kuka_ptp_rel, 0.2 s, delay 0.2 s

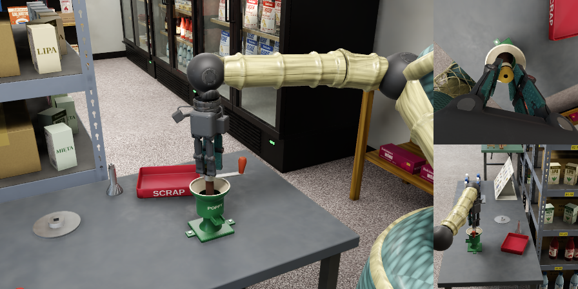R joints 116 33 82 102 -68 -93 -142, 696 -52 190, 0 -1 -100, 49 -87 1, 25. Torso joints 442. Camera -78 490 664, 74 -54 -41, -59 -80 -1

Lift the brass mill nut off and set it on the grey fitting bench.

PTP_REL {A1 -0.02, A2 -0.01, A3 0.01, A4 -0.03, A5 -0.07, A6 -0.20, A7 -2.73}
GRIP(0.0)
